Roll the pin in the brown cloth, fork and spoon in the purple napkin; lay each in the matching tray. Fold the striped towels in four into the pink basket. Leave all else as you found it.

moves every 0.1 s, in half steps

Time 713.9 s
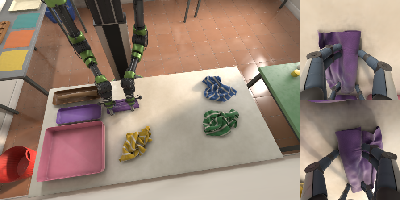C564 R425760357500600500485500599052t500465645i512535646m488535646e379681445 L463760364501600500514500401036t500527645i512473646m488473646e481681462

Rt500505500i500495500m500495500 Lt500487496i500510498m500510498
Rt500504500i500496500m500495500 Lt500490497i500509498m500509498
R500498502t500504500i500495500m500495500 Lt500492498i500507499m500507499
Rt500505500m500495500 Li500506499m500506499
Rt500504500i500496500m500495500 Lt500495500i500505500m500505500
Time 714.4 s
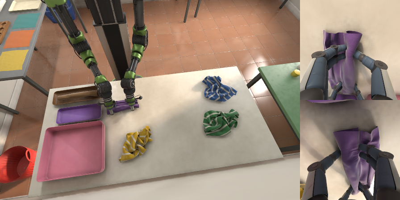C564 R425760357500600501486499599041t500471645i512528646m488530647e379681445 L463760364500600501514501401012t500513641i512485644m488484644e481681462

Rt500502500i500499500m500498500 Lt500496500i500504500m500504500
Rt500507498i500495499m500494499 L498500502502500500500t500496500i500504500m500505500
Rt500512497i500491498m500491498 Lt500496499i500504499m500505499
Rt500513497i500490498m500490498 Lt500495499i500505499m500505499
Rt500510497i500491498m500491498 L500498500m500505499
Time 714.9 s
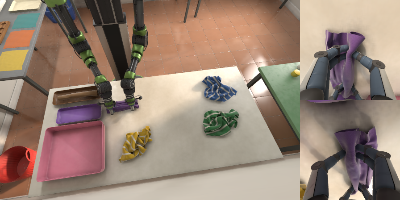C564 R425760357500600501485499599021t500482643i512521645m488520645e379681445 L463760364500600502514502401004t500509641i512489644m488488644e481681461

Rt500507498i500492499m500493499
R500500502502500502500t500506499i500492499m500494499 Lt500496499i500504499m500505499
Rt500506499m500495499
Rt500507499i500493499m500495499 L500500500502500502500t500496499i500504499
Ri500492499m500494499 Lt500495499i500505499m500506498
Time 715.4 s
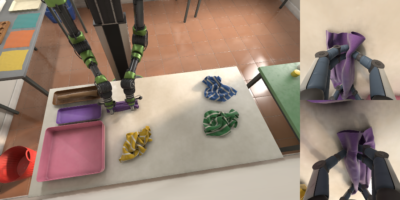C564 R425759357499600502486498599017t500484643i512518645m488517645e379681444 L463759364499600503514503401003t500509642i512490644m488488645e481681461

Rt500508498
Ri500492498m500493498
Rt500509497i500492498 Lt500498500i500503500m500504500
Ri500492498 Lt500502501i500500501m500501500
Lt500501501
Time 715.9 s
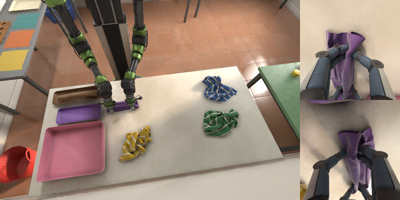C564 R425759357499600502486498599015t500484644i512517645m488516645e379681444 L463759364499600503514503401004t500509643i512489646m488488646e481681461

Rt500509497 Li500502500m500502500
Ri500492498 Lt500498500i500503499m500503499
Rt500509497 Lt500497499i500504499m500504499
R498504502m500494499 Lt500495498i500505498m500505498
Lt500495498
Lt500494498i500506498m500506498
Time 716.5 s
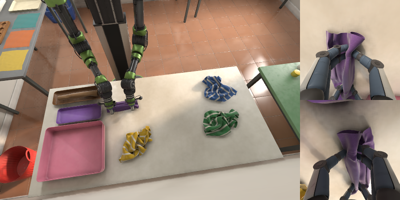C564 R425759357499600502486498599014t500484644i512516645m488515645e379681444 L463760364499600503514503401004t500510644i512489646m488489646e481681461

Ri500492498 Lt500493497
Rm500493498 Lt500492497i500507498m500507498
Li500508497m500508497
Lt500491496
Lt500495498i500506498m500506498
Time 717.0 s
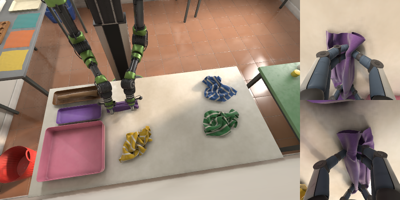C564 R425759357499600502486498599014t500484644i512516645m488515645e379681444 L463759364499600503514503401002t500509643i512489646m488489646e481681461

Lt500499500i500502499m500503499
Rt500510496
hold
hold
hold
R500502502i500492498 L500498502
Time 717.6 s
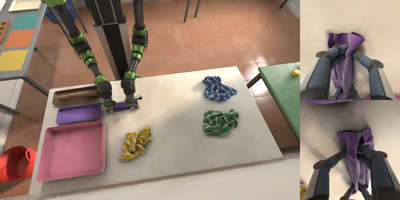C564 R425759357499600502486498599014t500484644i512516645m488515645e379681444 L463759364499600503514503401003t500509643i512489646m488489646e481681461

R500498502 L500496502
R500494502 L500492502
R498490502 L500488502
R500484502t500509497 L500482502
R500482502500500498500 L498480502t500497499i500504499
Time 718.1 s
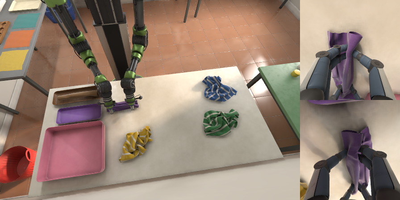C564 R425757357499600502486498599010t500486643i512515645m488513645e379681445 L463757364499600503515503401004t500510644i512489646m488489646e481681461

R500480502t500508497i500492498m500495498 L498480502502500498500
R498480502 L500482500m500503499
R500482502t500509497 L500482500
R498484502500498500500 L500482500t500496499i500504499
R500486502 L500486502m500504499
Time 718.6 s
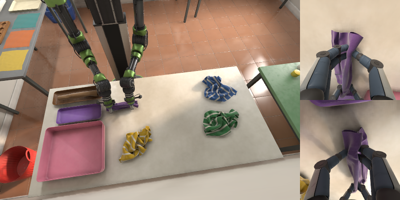C564 R425754357500600502486498599010t500487644i512515646m488513645e378681446 L463754364500600504515504401003t500510644i512489646m488490646e481681461

R500488502i500491497m500494498 L500488502
R500492502 Lt500495498i500505498
Li500506498m500505498
hold
Lt500494498m500506498
hold
Li500506498
Lt500493497i500507497
Lm500507497
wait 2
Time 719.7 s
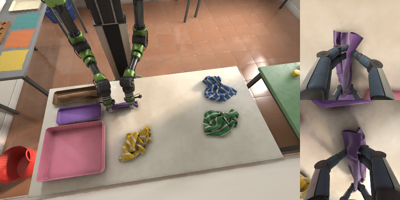C564 R425753357500600502485498599010t500486644i512515646m488512645e378681446 L463753364500600504515504401002t500509644i512489646m488490646e481681462

Li500508497
Lt500492496
Lm500508497
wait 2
Li500509497
Lt500491497
R498496502 L500496502t500491496
R498488502 L500488502m500509496
R498476502 L500478502t500490495i500510496
R498464502 L500464500
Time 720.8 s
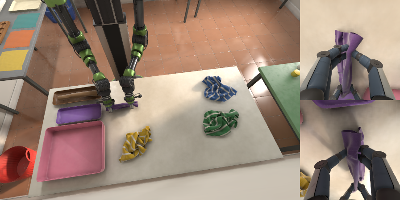C564 R425750357500600502485498599010t500486644i512515646m488512645e378681446 L463750364500600504515504401002t500509644i512489647m488490646e481681462

R498454500 L498454500
R498448498 L498448498
R498446498t500510496 L498446498500500502500
R496446498 L498446496
R496446496 L497446494
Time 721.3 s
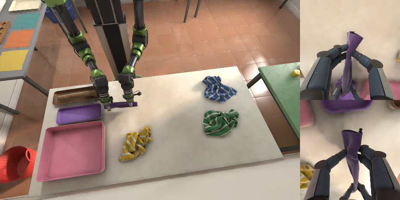C564 R425740356500600502485498599010t500486644i512515646m488512645e377681447 L463740363499600504515504401002t500508644i512490647m488490646e481681462

R496446496 L495446494
R495446494 L495448492
R495446494 L495448492
R493446491 L495448488
R493448489 L493448487
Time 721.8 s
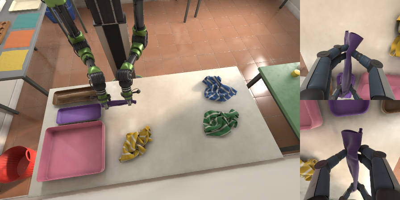C564 R424729354500600502485498599010t500486644i512515646m488512645e378681446 L462729361499600504515504401002t500508644i512490647m488489646e480681460

R491450485 L492448483
R490450483 L490450481
R488450481 L490450477
R488450479 L488450475
R486452479 L488452475
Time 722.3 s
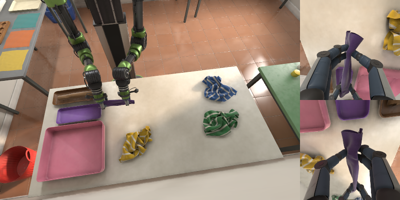C564 R421719350500600502485498599010t500486644i512515646m488512645e379681442 L459719356499600504514504401002t500508644i512490647m488489646e479680454

R488454477 L488454475
R488458477 L490458477
R490466483 L492466481
R493476489 L493476487
hold
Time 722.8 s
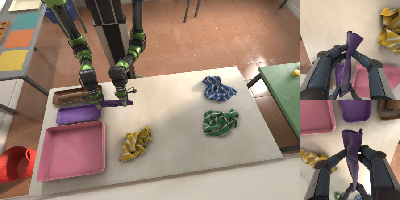C564 R419712346500600502485498599010t500486644i512515646m488512645e381680437 L457712351499600504514504401002t500508644i512490647m488489646e477679447

hold
hold
hold
hold
hold
hold
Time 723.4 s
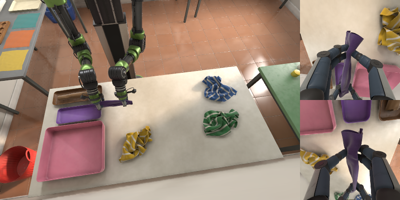C564 R419711346500600502485498599010t500486644i512515646m488512645e381680437 L457711351499600504514504401002t500508644i512490647m488489646e477679447

hold
hold
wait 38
B500499500
B500498500
B499497500
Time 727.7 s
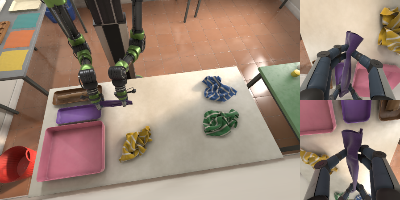C564 R419711346500600502485498599010t500486644i512515646m488512645e381680437 L457711351499600504514504401002t500508644i512490647m488489646e476679447

B499496500
B499495500
L500498502 B499494500
B499493500
B499492500
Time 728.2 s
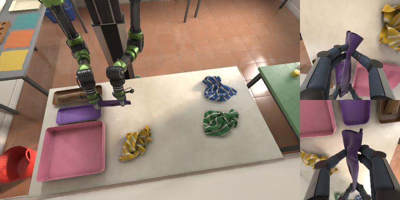C564 R416711346500600502485498599010t500486644i512515646m488512645e378680437 L454711351499600504514504401002t500508644i512490647m488489646e473679447

B499492500
B499491500
B498491500
B498490500
B498490500
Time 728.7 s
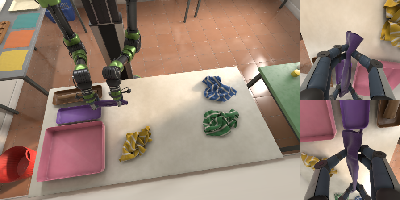C564 R411711346500600502485498599010t500486644i512515646m488512645e373680437 L449711352499600504514504401002t500508644i512490647m488489646e469679447

B499489501
B498489501
B498489500
B498490500
B499490500
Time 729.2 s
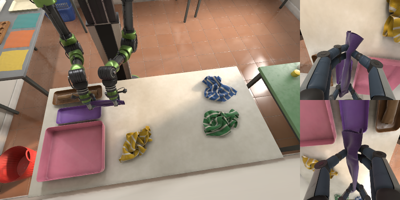C564 R405711346500600502485498599010t500486644i512515646m488512645e367680437 L444711352499600504515504401002t500508644i512490647m488489646e463679447

B499490500
B498490500
B498491500
B499492500
B499492500
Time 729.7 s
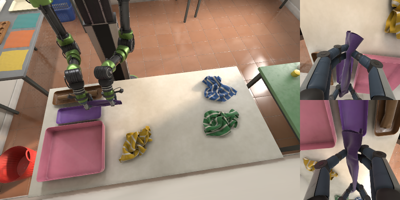C564 R400711346500600502485498599010t500486644i512515646m488512645e362680437 L438711352499600504515504401002t500508644i512490647m488489646e458679447

B499493500
B499494500
B499495500
R500498502 B499495500
B499496500
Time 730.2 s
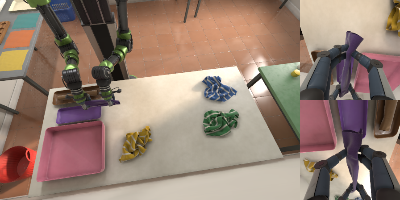C564 R397711346500600502485498599010t500486644i512515646m488512645e359680437 L435711352499600504515504401002t500508644i512490647m488489646e454679447

hold
hold
B500499500
hold
B500499500
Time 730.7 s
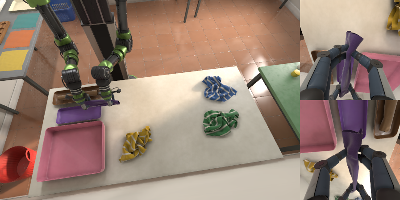C564 R396711346500600502485498599010t500486644i512515646m488512645e358680437 L435711352499600504515504401002t500508644i512490647m488489646e454679447

B500498500
B500496500
B499496500
B499495500
B499495500
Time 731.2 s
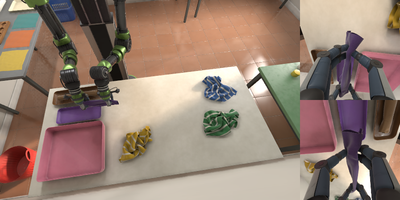C564 R394711346500600502485498599010t500486644i512515646m488512645e356680438 L432711352499600504515504401002t500508644i512490647m488489646e452679447

B499494501
B499493501
B499492500
B499492500
B498492500
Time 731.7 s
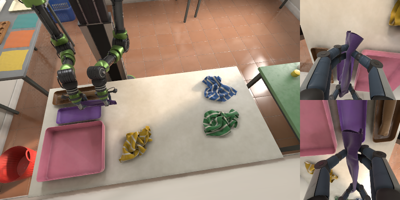C564 R391711346500600502485498599010t500486644i512515646m488512645e352680437 L429711352499600504515504401002t500508644i512490646m488489646e448679448

B498491500
B498490500
B499490500
B499490500
B498490500
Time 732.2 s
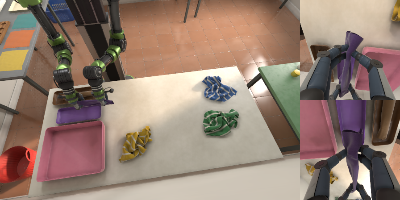C564 R385711346500600502485498599010t500486644i512515646m488512645e347680438 L423711352499600504515504401002t500508644i512490647m488489646e443679448

B498490500
B498489500
B499489500
B498489500
B498489500
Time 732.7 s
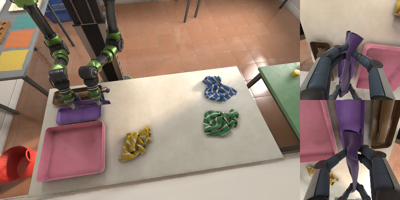C564 R379711347500600502485498599010t500486644i512515646m488512645e341680438 L417711352499600504515504401002t500508644i512490646m488489646e437679448

B498489501
B499490501
B498490500
B498490500
B498491500
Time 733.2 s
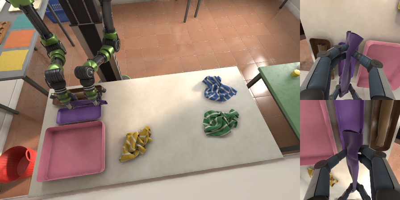C564 R374711347500600502485498599010t500486644i512515646m488512645e336680438 L412711352499600504515504401002t500508644i512490647m488489646e431679448

B499491500
B499491500
B499492500
B499493500
B499493500
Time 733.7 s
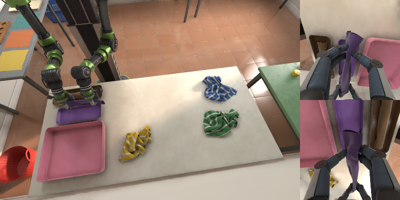C564 R369711347500600502485498599010t500486644i512515646m488512645e331680438 L407711352499600504515504401002t500508644i512490647m488489646e427679448

B499493500
B499494500
B499495500
B499496500
B499497500
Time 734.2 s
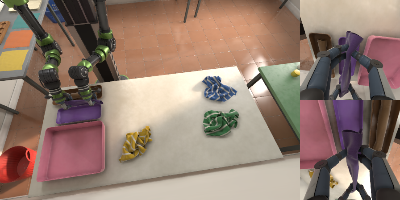C564 R366711347500600502485498599010t500486644i512515646m488512645e328680438 L404711353499600504515504401002t500508644i512490646m488489646e424679448

B500498500
hold
hold
B500499500
hold
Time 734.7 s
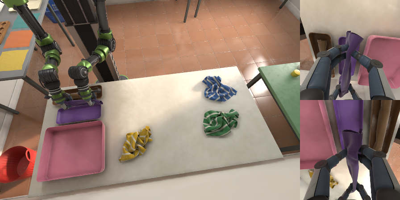C564 R366711347500600502485498599010t500486644i512515646m488512645e327680438 L404711352499600504515504401002t500508644i512490647m488489646e423679448

B499498500
B499497500
B499495500
B499495500
B499494500
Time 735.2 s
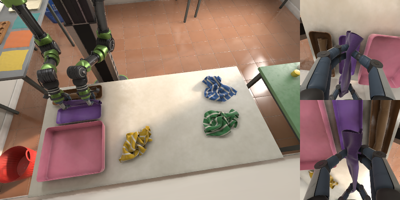C564 R364711347500600502485498599010t500486644i512515646m488512645e326680438 L402711353499600504515504401002t500508644i512490647m488489646e421679448

B499493500
B499492501
B499492501
B499492500
B498491500
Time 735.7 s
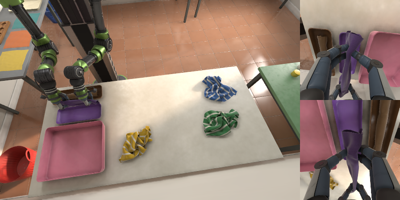C564 R360711347500600502485498599010t500486644i512515646m488512645e321680438 L398711353499600504515504401002t500508644i512490647m488489646e417679448

B498490500
B498490500
B498490500
B498489500
B499489500
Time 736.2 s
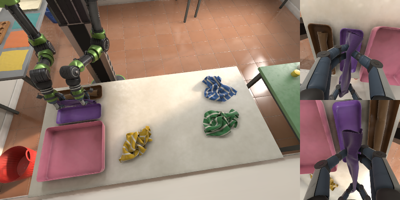C564 R354711347500600502485498599010t500486644i512515646m488512645e316680438 L392711353499600504515504401002t500508644i512490646m488489646e411679449

B499489500
B498490500
B498490500
B498490500
B499490500
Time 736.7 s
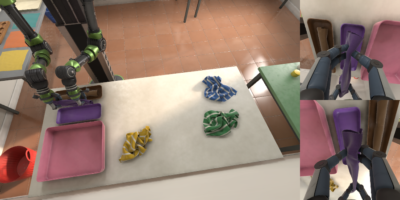C564 R348711347500600502485498599010t500486644i512515646m488512645e310680438 L386711353499600504515504401002t500508644i512490646m488489646e406679449

B499491500
B499492500
B498492501
B499493501
B499494500
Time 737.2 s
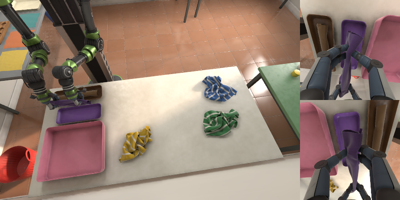C564 R344711347500600502485498599010t500486644i512515646m488512645e306680438 L382711353499600504515504401002t500508644i512490646m488489646e401679449

B499495500
B499495500
B499496500
hold
B500499500
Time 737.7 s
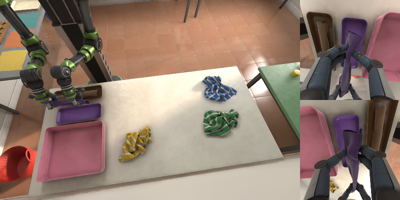C564 R342711347500600502485498599010t500486644i512515646m488512645e303680438 L380711353499600504515504401002t500508644i512490647m488489646e399679449

hold
hold
hold
hold
hold
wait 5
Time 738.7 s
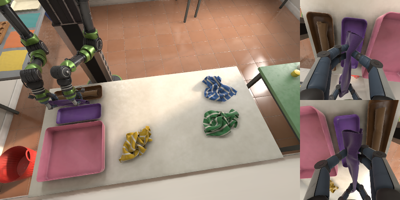C564 R342711347500600502485498599010t500486644i512515646m488512645e303680438 L380711353499600504515504401002t500508644i512490646m488489646e399679449

hold
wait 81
R500506496 L500506496
R499516490 L499518490
R499532482 L498534480498500500500
R498546474502500500500 L498546474
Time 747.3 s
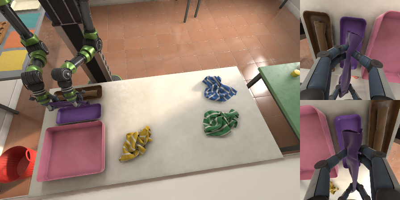C564 R342715345500600502485498599010t500486644i512515646m488512645e304680437 L380715351499600504515504401002t500508644i512490647m488489646e399679448

R498556470 L500556470498500498500
R500562470 L502562470
R502566472 L504566472
R504568474 L504568474498500500500
R504568478 L504570478
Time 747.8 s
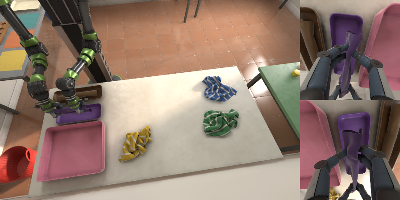C564 R342729338500600503485497599010t500486644i512515646m488512645e305679433 L380729344500600503515503401002t500508644i512490647m488489646e398678444

R503570482 L504570482
R501570490 L503568488
R500566496 L502564496
R500552502 L500554502
R498538504 L500540504
